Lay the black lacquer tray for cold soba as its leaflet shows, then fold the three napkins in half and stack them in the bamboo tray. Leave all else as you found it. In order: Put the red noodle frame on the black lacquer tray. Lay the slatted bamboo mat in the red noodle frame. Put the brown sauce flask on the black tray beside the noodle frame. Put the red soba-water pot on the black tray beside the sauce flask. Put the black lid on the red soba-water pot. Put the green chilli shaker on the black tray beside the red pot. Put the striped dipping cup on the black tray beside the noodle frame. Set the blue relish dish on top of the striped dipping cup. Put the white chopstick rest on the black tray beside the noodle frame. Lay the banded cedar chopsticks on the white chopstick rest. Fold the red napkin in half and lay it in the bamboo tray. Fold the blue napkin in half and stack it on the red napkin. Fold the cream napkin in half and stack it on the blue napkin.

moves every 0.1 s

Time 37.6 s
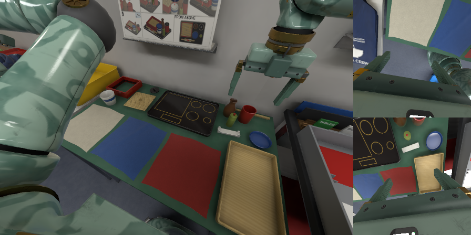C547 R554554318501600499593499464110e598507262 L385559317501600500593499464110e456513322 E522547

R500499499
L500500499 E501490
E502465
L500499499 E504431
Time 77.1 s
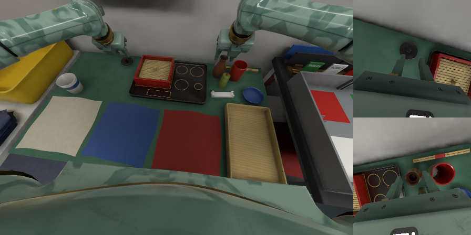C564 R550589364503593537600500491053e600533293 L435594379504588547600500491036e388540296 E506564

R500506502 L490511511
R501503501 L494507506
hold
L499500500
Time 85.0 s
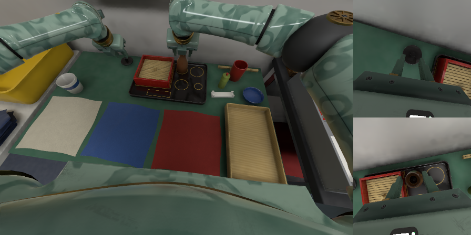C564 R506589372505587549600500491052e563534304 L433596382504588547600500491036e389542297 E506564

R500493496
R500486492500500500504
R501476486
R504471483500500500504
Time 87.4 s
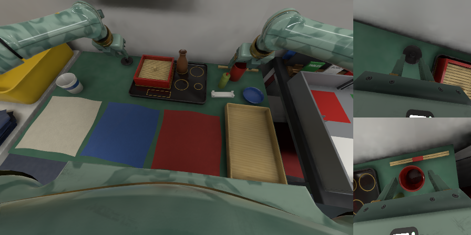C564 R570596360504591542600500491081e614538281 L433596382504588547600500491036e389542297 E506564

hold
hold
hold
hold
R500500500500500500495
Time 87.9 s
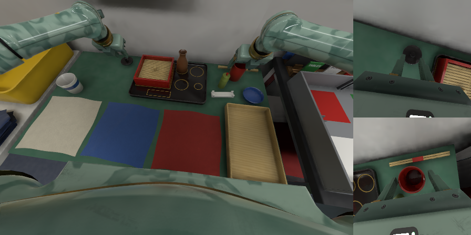C564 R570597360504591542600500491081e614539282 L433596382504588547600500491036e389542297 E506564

hold
R499499499500500500495
hold
R500499499500500500495
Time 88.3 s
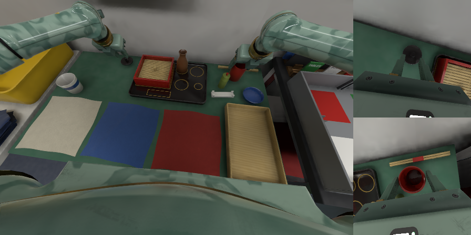C564 R570597360504591542600500491071e614539282 L433596382504588547600500491036e389542297 E506564

hold
R500500500500500500495
hold
R500500499500500500495
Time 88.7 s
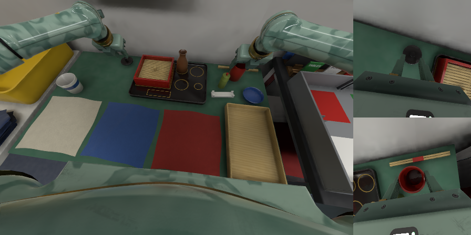C564 R570597360504591542600500491062e614539282 L433596382504588547600500491036e389542297 E506564

hold
hold
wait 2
R500494500
R499487500
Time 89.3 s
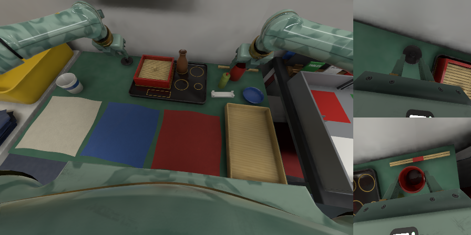C564 R570595360504591542600500491061e614539282 L433596382504588547600500491036e389542297 E506564

R494479502
R486478503
R476484505
R469494505
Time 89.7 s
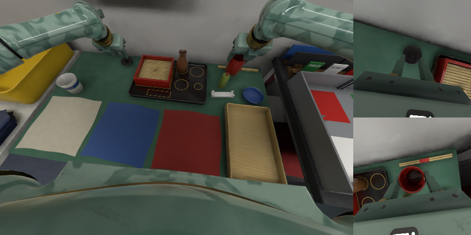C564 R562589362504591542600500491061e611535285 L433596382504588547600500491036e389542297 E506564

R467498505
R466499505
R466499505
R466499504
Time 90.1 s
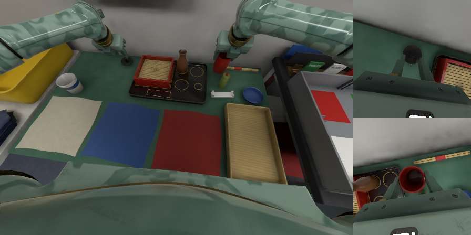C564 R548588364504591542600500491061e601534292 L433596382504588547600500491036e389542297 E506564

R466499504
R466499505
R466499505
R467500505
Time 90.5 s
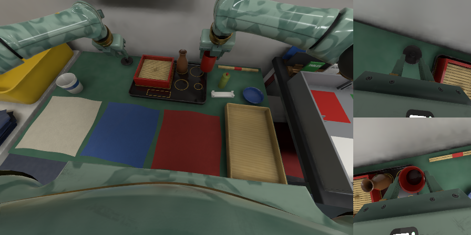C564 R533588367504591542600500491061e589534298 L433596382504588547600500491036e389542297 E506564

R472504504
R478509503
R487509502
R494506501
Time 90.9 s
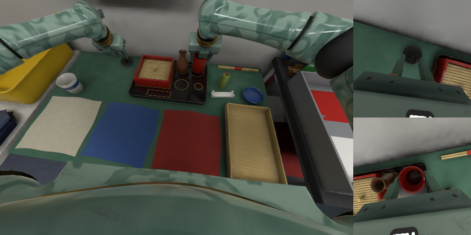C564 R525592368504591542600500491061e581536301 L433596382504588547600500491036e389542297 E506564

R498503500
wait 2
R500499499
hold
R500501499
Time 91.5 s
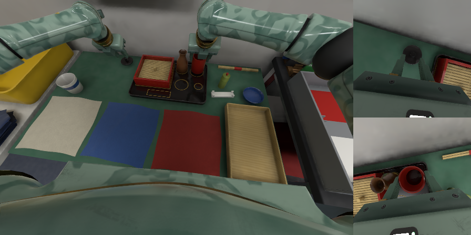C564 R525593368504591542600500491061e580537301 L433596382504588547600500491036e389542297 E506564

R500504499
R500505499
R500503499
R500502499
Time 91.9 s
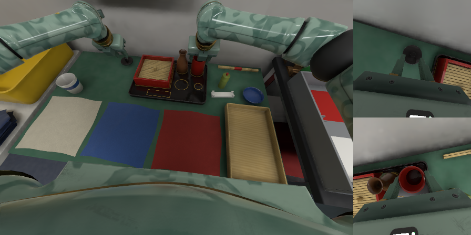C564 R525595368504591542600500491061e580538301 L433596382504588547600500491036e389542297 E506564

R500502499
hold
R500501500
R500502500
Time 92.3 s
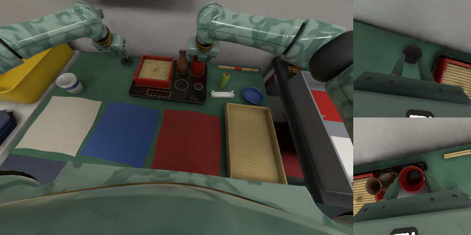C564 R525596368504590542600500491061e580539301 L433596382504588547600500491036e389542297 E506564

R500499499
hold
hold
hold
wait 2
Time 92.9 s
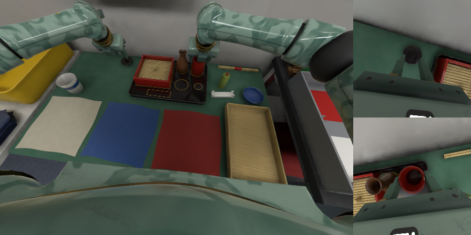C564 R525596368504591542600500491061e580539301 L433596382504588547600500491036e389542297 E506564

R500499500500500500510
R500499499500500500506
hold
hold
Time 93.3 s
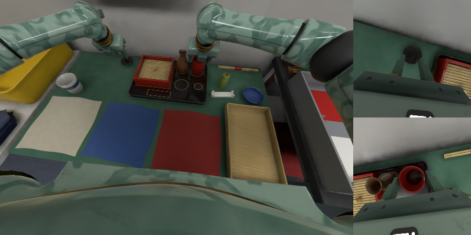C564 R525596368504591542600500491067e580538301 L433596382504588547600500491036e389542297 E506564

R500500500500500500504
hold
hold
hold
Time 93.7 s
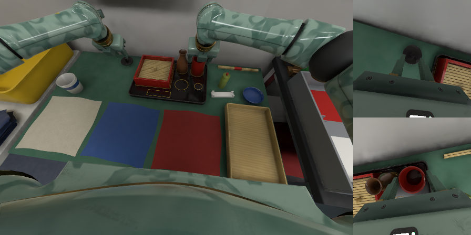C564 R525596368504591542600500491071e580539301 L433596382504588547600500491036e389542297 E506564

R500493496 L500500500
R500486493 L500501500
R501476488 L501502501
R504470483499500500496 L501503502500500500497
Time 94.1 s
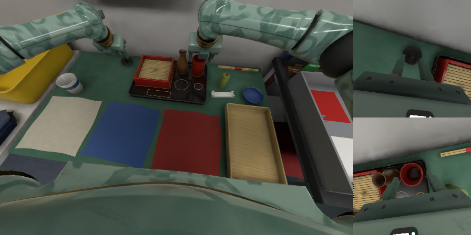C564 R525588364504591542600500491070e582535301 L433597382504588547600500491034e389542297 E506564

R513472479497500500500 L500503502
R522479477495500500497 L500503502
R529485476493500501500 L501503502
R531488476492500501497 L501504502
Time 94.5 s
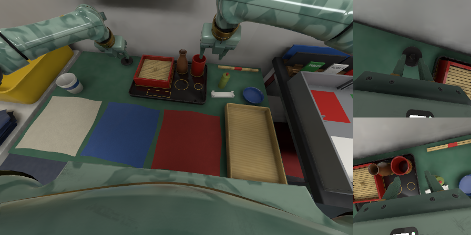C564 R535580355503593536600501491061e592529297 L433599383504588547600500491033e390543298 E506564

R532489476492500500500 L501504502
R532489476493500500500 L500503502
R533491477494500501500 L500503502
R534494479494500500496 L501503502
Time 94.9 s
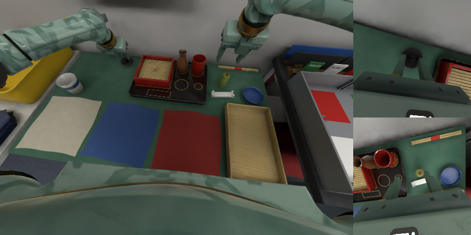C564 R548576345502596527600501491057e605525289 L434601385504588547600500491033e392544299 E506564

R536498481495500500500 L501504502
R537501483495500500500 L500504502500500500497
R538502483496500500500 L500504501
R536501484496500500500 L500504501
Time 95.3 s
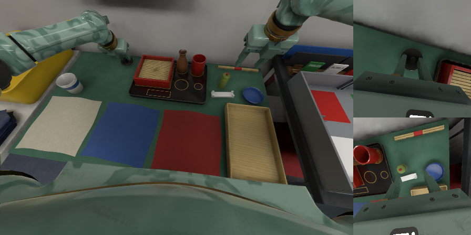C564 R564576338501598521600500491057e616526279 L434603386504588547600500491030e393545299 E506564

R532501486497500500500 L500503502
R528501488497500500497 L500502502
R520501491 L500501501
R512500494499500500497 L500501500
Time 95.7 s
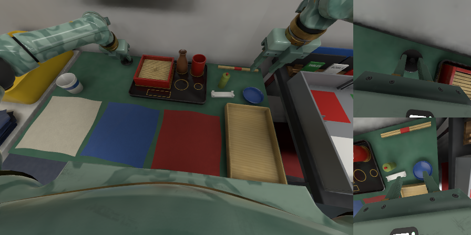C564 R575577334501598518600501491054e623527271 L434604386504588547600500491030e393546300 E506564

R505500497
hold
hold
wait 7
L500499500500500500494
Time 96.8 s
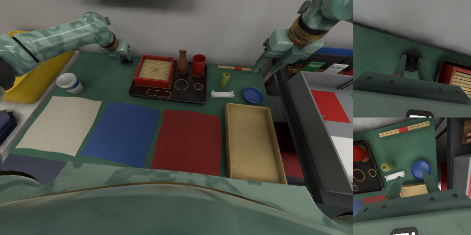C564 R575577333501598518600501491054e623527270 L434604386504588547600500491030e393546300 E506564

hold
hold
hold
L500499499500500500494
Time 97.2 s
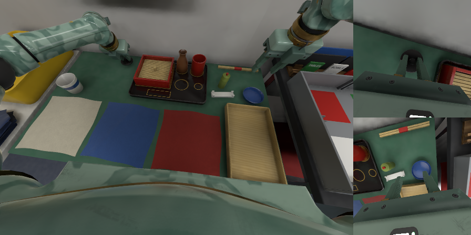C564 R575577333501598518600501491054e623527270 L434604386504588547600500491017e393546300 E506564

hold
L499499500500500500494
hold
L500499499500500500495
hold
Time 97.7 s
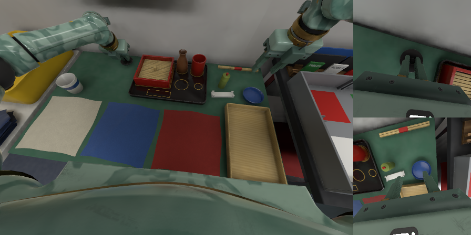C564 R575577333501598518600501491054e623527270 L434604386504588546600500491014e393546300 E506564

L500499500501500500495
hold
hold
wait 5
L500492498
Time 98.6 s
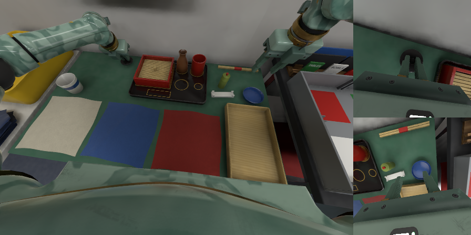C564 R575577333501598518600501491054e623527270 L434604386504588547600500491014e393546299 E506564

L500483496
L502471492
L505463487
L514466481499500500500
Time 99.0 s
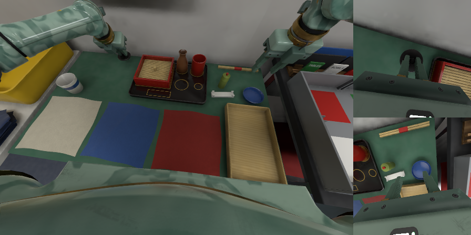C564 R575577333501598518600501491054e623527270 L434593383504588548600500491016e390541298 E506564

L525475474499500500504
L531483471499500500504
L533487470e503488503
L533489470
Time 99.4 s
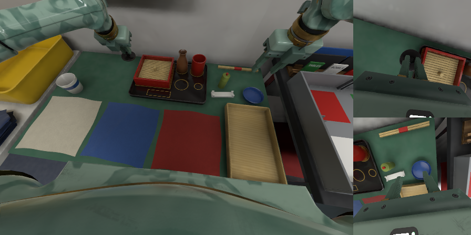C564 R575577333501598518600501491054e623527270 L446584372504588547600500491014e390536298 E506564

L534489471
L537490473
L540492477
L542495483
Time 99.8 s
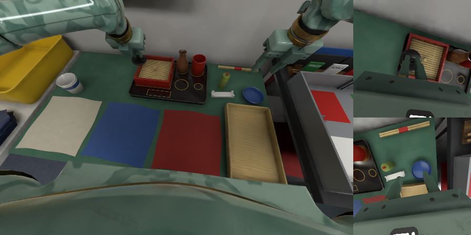C564 R575577333501598518600500491054e623527270 L462581361504588547600500491014e395533302 E506564

L543496488
L545497492
L545497494
L546498495
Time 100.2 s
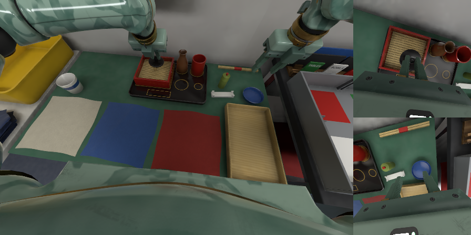C564 R575577333501598518600500491054e623527270 L481579357504588547600500491014e409530309 E506564

L546498495
L546498495
L545498495
L545498497
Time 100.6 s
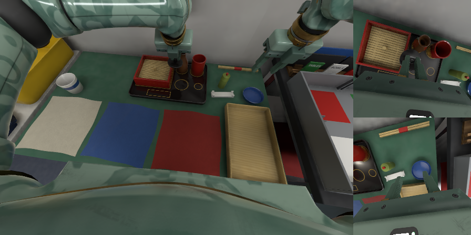C564 R575577333501598518600500491054e623527270 L500579355504588547600500491014e427528314 E506564

L545498500
L542500509
L537501519
L529502525
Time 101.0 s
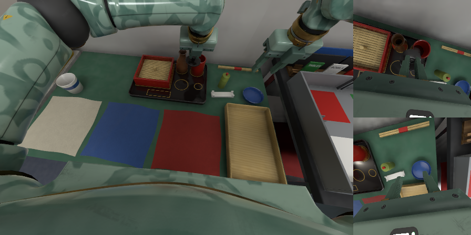C564 R575577333501598518600500491054e623527270 L519579359504589546600500491014e446530315 E506564

L521502526
L513501520
L507500512
L503499506
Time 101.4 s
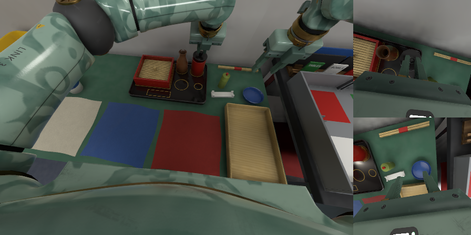C564 R575577333501598518600500491054e623527270 L525580367504589546600500491014e457532313 E506564

L500499502
hold
hold
hold
hold
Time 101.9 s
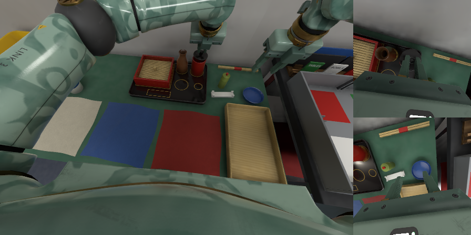C564 R575577333501598518600501491054e623527270 L526580368505588547600500491014e457532313 E506564

L498500500500500498500
L497501500499500495500
L496502500498500495500
L498503500
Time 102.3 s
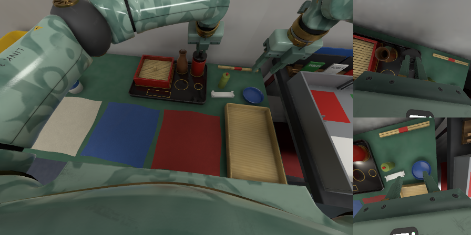C564 R575577333501598518600501491054e623527270 L525581368509589545599495491014e454533314 E506564

L500503499
L501503499
L500502499
L499502500
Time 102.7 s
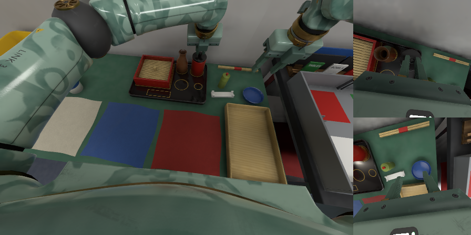C564 R575577333501598518600501491054e623527270 L525582368509589545599494491014e453534314 E506564

L499503500
hold
L500501499
L500501499
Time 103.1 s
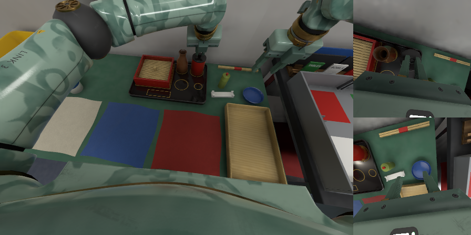C564 R575577333501598518600501491054e623527270 L525583368509589545599494491014e453535314 E506564

L500502499
hold
L500499499
hold
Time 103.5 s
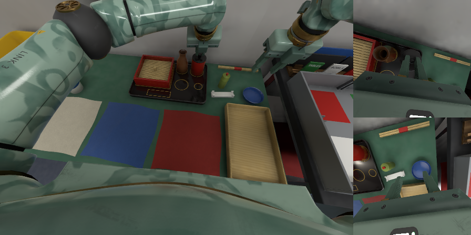C564 R575577333501598518600501491054e623527270 L525583368509589545599494491014e453535314 E506564

hold
hold
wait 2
L500500500500500499510
L500500499500500499506
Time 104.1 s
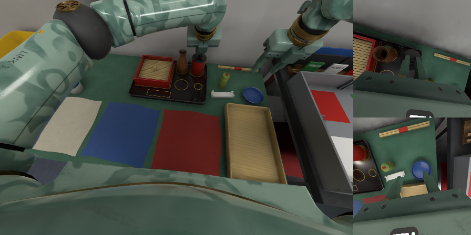C564 R575577333501598518600501491054e623527270 L525584368510589545599494491016e453535314 E506564

L500500499500500500500
hold
L500500500500500500510
hold
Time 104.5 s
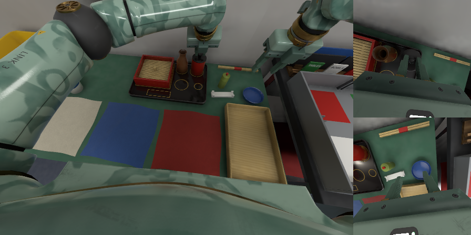C564 R575577333501598518600501491054e623527270 L525584368510589545599494491028e453535314 E506564

L499499499
hold
hold
hold
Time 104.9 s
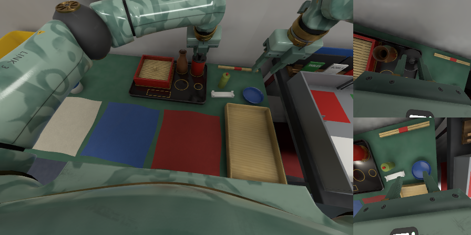C564 R575577333501598518600501491054e623527270 L525584368510589545599494491030e453535314 E506564

L499492496
L497485491500500500508
L486478485499500501500
L473477480498500501512
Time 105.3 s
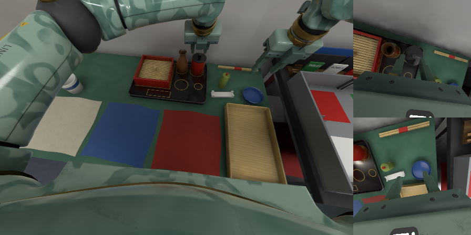C564 R575577333501598518600501491054e623527270 L520577364509589544599494491044e449532315 E506564

L463482478498500502500
L456490478497500503507
L453494479496500503500
L451494479496500503506
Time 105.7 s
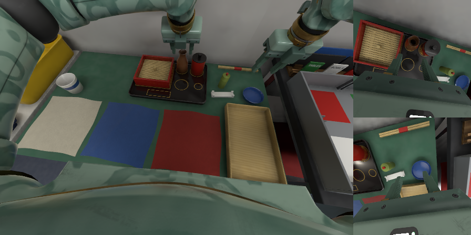C564 R575577333501598518600501491054e623527270 L502572354507591542599497490057e430527314 E506564

L452494479497499503500
L452495480497499503506
R497500500 L452497483496500502500
R493501502 L451499486495500502505
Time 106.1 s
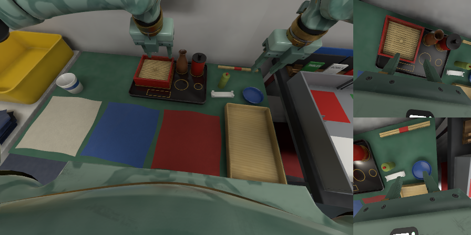C564 R574577334501598518600501491054e623527270 L482571347504592538600499491068e411524310 E506564

R487502504 L449501490496500501500
R483503506 L448503493496500501505
R481503506 L447504494496500501500
R481503506 L448504494496499501504
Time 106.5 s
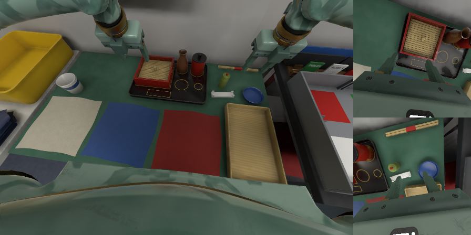C564 R567579336501598518600500491054e619527275 L460572344503594533600500491077e393526300 E506564

R482503506 L450504494496499501500
R482503506500500500500 L451504495496500501505
R482503506 L450504495496500500500
R481503507500500500497 L448504495496500500505
